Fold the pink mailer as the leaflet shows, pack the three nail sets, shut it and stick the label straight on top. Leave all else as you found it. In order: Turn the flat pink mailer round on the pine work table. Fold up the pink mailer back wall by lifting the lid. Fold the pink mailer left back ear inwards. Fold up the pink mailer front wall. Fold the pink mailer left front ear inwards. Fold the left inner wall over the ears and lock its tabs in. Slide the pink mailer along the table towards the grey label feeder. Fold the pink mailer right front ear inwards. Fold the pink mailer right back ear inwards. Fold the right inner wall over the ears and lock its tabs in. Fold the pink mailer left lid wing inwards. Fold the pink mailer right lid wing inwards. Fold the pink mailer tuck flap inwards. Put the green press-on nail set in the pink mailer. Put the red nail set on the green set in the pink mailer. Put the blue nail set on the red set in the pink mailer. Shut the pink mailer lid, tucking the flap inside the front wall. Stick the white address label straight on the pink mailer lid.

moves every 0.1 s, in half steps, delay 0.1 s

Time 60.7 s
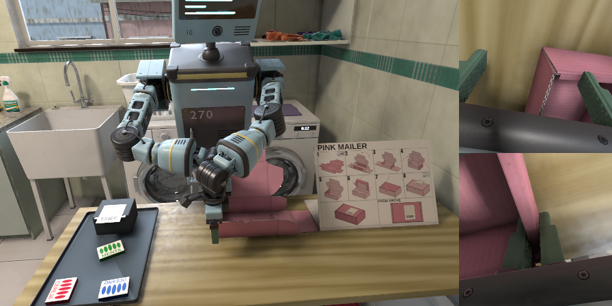C524 R482657475494599512400494495010e410592482 L485649439498598521494479598100e531576486

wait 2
R500500497501500498495
R501502498502500494495 L500526500
R503502500503500492495 L500516497
R503502500502500494500 L500502497
R503504500504500495500 L501486496
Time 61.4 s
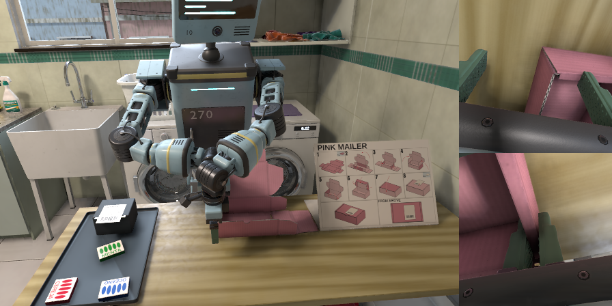C524 R483657475498599512400498495008e408593482 L485649439499598521494479598100e532575485

L499472494493502499500
L499464494
L501470496
L500484497
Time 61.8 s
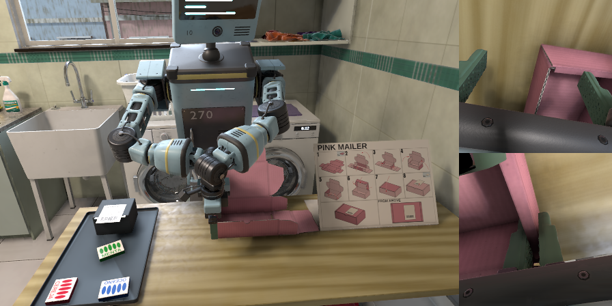C524 R483657475500599513400500495008e407593482 L485644438499598517495483598100e535572485

hold
L500500500
hold
hold
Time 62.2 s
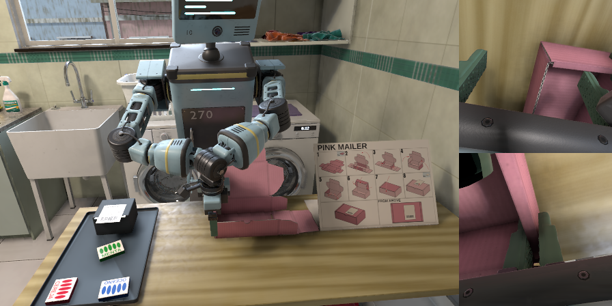C524 R483657475500599513400500495008e407593482 L485642438499599517495483598100e535571484

Le502510501
L498500499e502524504
Le503534505
Le502536507
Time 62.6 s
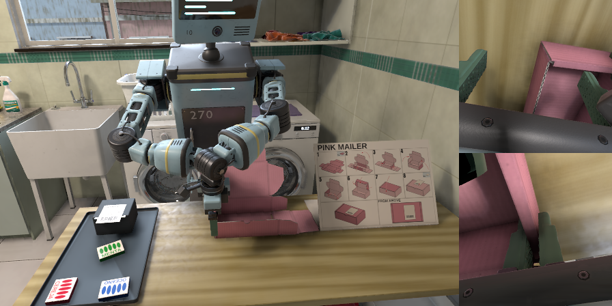C524 R483657475500599513400500495008e407593482 L485642438499599517495483598100e536573485

L500502500499500502500e502538507
L498500499e498534509
Le494534508
Le491532508
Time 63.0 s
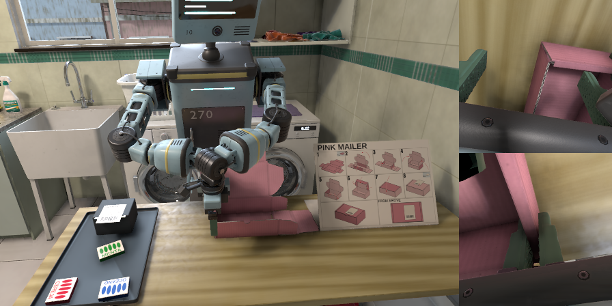C524 R483657475500599513400500495008e407593482 L485642438499599517495483598100e536580486

L498502499e490532510
L498498499e487530510
L500500500e486530512
L501500498e484528513
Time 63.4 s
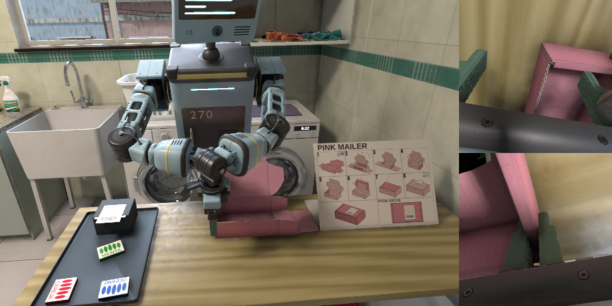C524 R483657475500599513400500495008e407593482 L485642438499599517495483598100e534587488

Le482526513
Le482524513
hold
L500500500
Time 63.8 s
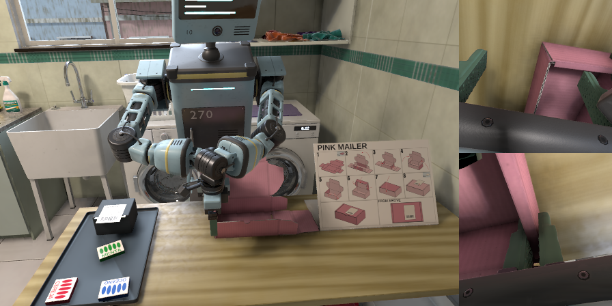C524 R483657475500599513400500495008e407593482 L485642438499599517495483598100e530592491

L501500498
hold
hold
R483504502503498500500 L498498506499492504460
R466504501503494500500 L496496515497486508460
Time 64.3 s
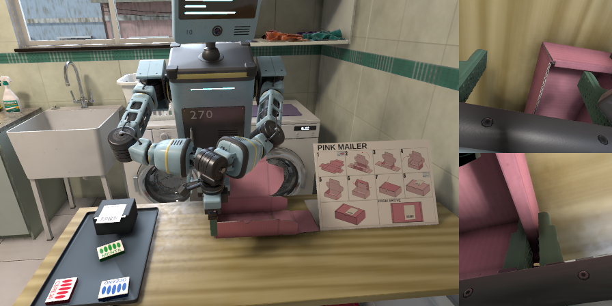C524 R483657475500599513400500495008e407593482 L485642438499599517495483598100e530593491

R449504500503490500500e455490502 L497496523497480510460e530542516
R439504500503488500500 L496494525498478512460e529546521
R433504498503488500500 L499494527497474513460e535548523
R430504498502488501500 L503496528496474515460e548542523
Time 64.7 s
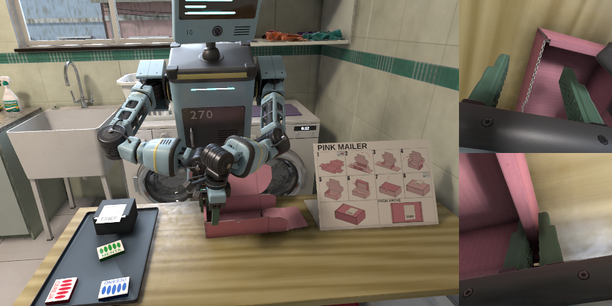C524 R472657474499599513401501487008e398591483 L484641443489598514481484597048e536601494

R428502497502488501500 L512498527495478516460e558534523
R428502497502486501500 L519502525496482515500e554532525
R430502498502486501500 L527506521497488513500
R430502498502488501500 L533508516496492512500
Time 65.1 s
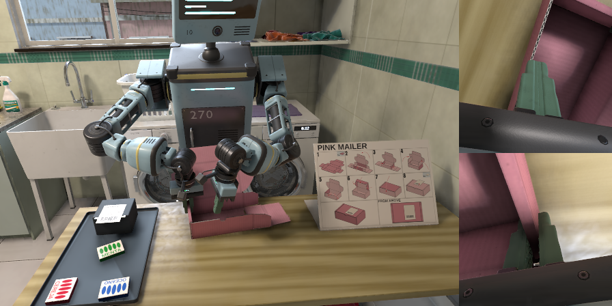C524 R457657474497599513403500478008e386589486 L487640448477597507468485594000e547609499

R430502498503488500500 L541510512496496512500
R433502498503486500500 L544512509496498512500
R437504499502488501500 L541512510494500511500
R446504498502490501500 L535510507495500509500
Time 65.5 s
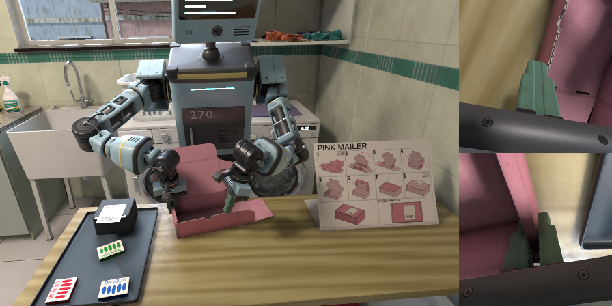C524 R442657473496599513405500468008e374586491 L496643451468595503466486593000e557615506

R463506499 L529510505497500508500
R477508500503496500500 L523508503
R489508501 L512504504499500502500
L504502501
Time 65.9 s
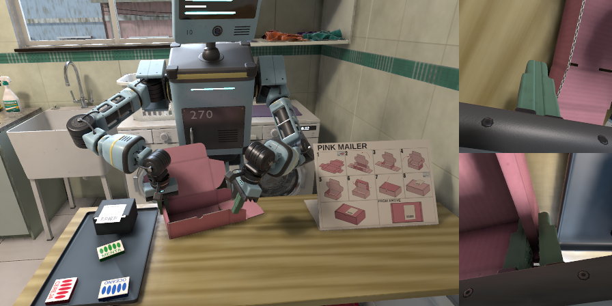C524 R436657473496599513407501464008e368585495 L502644452464593500467487593000e564618511

R498508503502500501500
hold
R499508502
hold
L500510500
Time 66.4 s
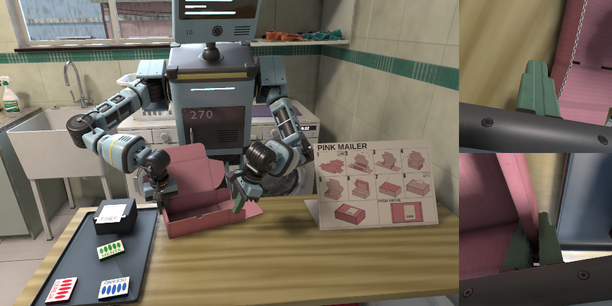C524 R435657473495599513407500464008e368585495 L502644452464593500467487594000e565618511

L502530497500500503500
L507550501499500504500
L513558506499500504500
L521546522498500503500
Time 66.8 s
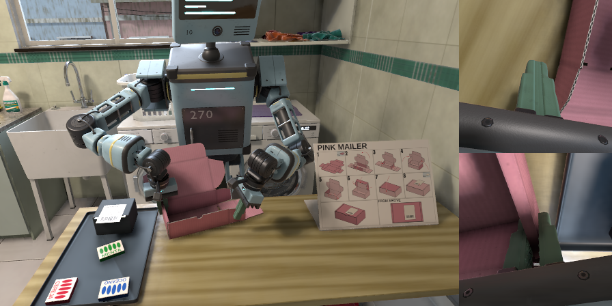C524 R435657473495599513407500464008e368585495 L503652453462592500467487594000e565620513

L529522544
L522502566497500500500
L505490581497500500500
L475488577496498499500
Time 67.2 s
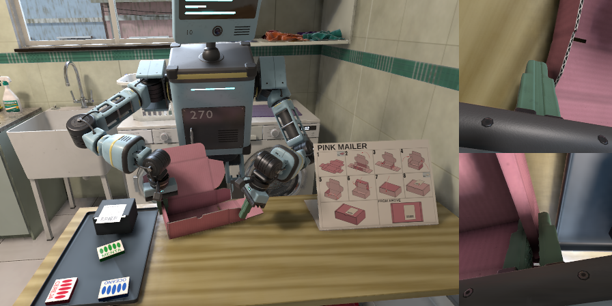C524 R435657473495599513407500464008e368585495 L508656463461592498467488594000e572624523

L445490563494498498500
L422494537491498498500
L414498506490498497500
L423500475491498495500
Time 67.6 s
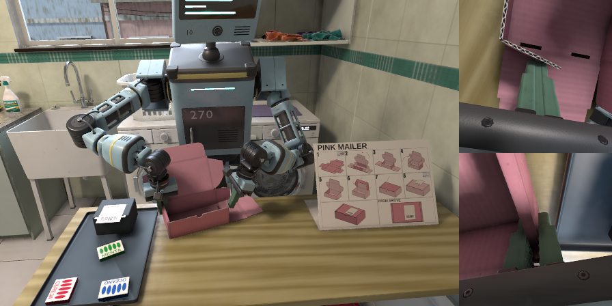C524 R435657473495599513407500463008e368585495 L495654474463592492465495594000e571629529

L442500451492500497500
L464502443496500499500
L484504446497500500500
L496504463
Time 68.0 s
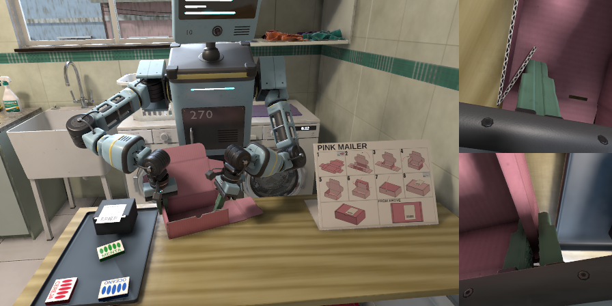C524 R435657473495599513407500464008e368585495 L484655465465593487465500594000e559628521

L499500482
hold
hold
L501500498
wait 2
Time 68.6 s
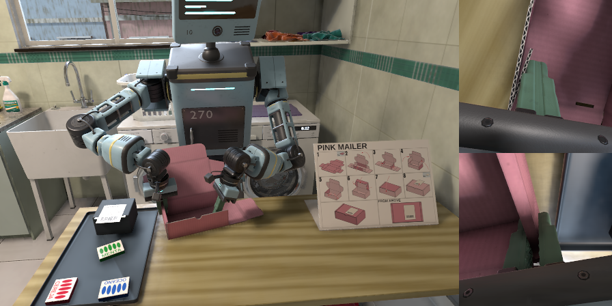C524 R435657472495599513406500466008e368585495 L484655461465593487465500594000e558627519

L491498521499500504500
L484498546495502509500
L489500568494502513500
L506502579495502516500
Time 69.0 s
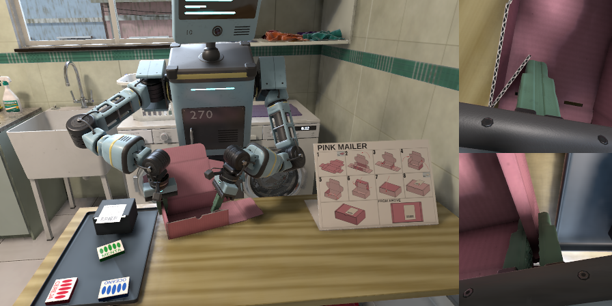C524 R435657472495599513407500464008e368585495 L482654468460591485466500594000e559629522

L536506580495502516500
L562508577496502515500
L575506570496500515500
L577502567496500515500
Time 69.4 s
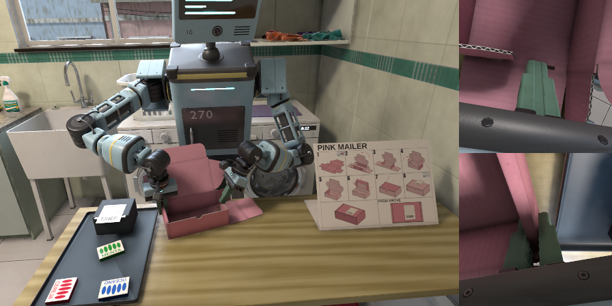C524 R435657472495599513407500464008e368585495 L491655485450585482467500594000e572633539

L562500573496500515500e583478602
Re501498498 L542500579496500512500e564476599
L511500580496500512500
L482500575496500512500
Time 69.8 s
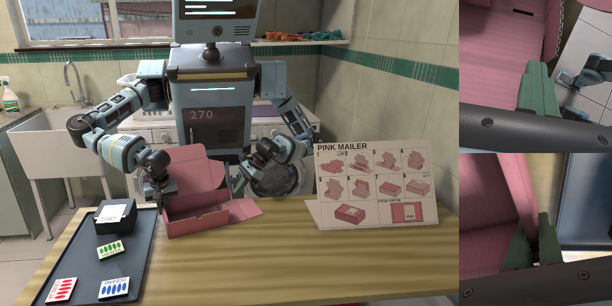C524 R435657472495599513407500464008e368584495 L503655501442579479467500594000e590629560

L453504560497500513500
L435504537497500513500
L429500502496500512500
L436500475497500508500
